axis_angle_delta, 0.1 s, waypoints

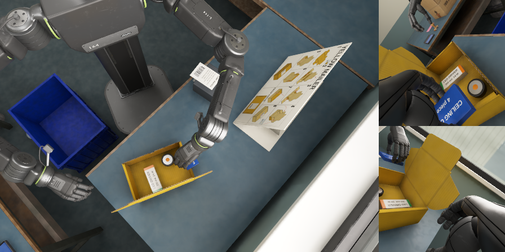R 529 -278 162, 15 29 -95, 81 51 29, 40, tips 12 13 105, 18 66 105, 3 66 106, -10 66 102, -23 67 92. L 579 79 138, 12 1 -99, -9 100 0, 45, tips 13 -10 105, 18 -67 105, 3 -67 105, -11 -63 102, -23 -63 92. Base. Camera 704 27 1045, -24 11 -96, 41 91 1

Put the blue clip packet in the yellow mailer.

right position: 0.0 0.0 0.0; gripper: 4.1; thumb: 0.0 -0.1 0.0; middle: 0.0 0.0 0.0; ring: 0.0 0.0 0.0; little: 0.0 0.0 0.0
left position: 0.7 -5.8 -2.0; rotation: 0.05 -0.02 -1.00 8.5; gripper: 3.0; thumb: 0.0 -1.9 -0.3; index: 0.0 1.2 -0.2; middle: 0.0 0.6 -0.1; ring: 0.0 0.2 0.0; little: 0.0 0.0 0.0
base: 0.0 0.0 0.0
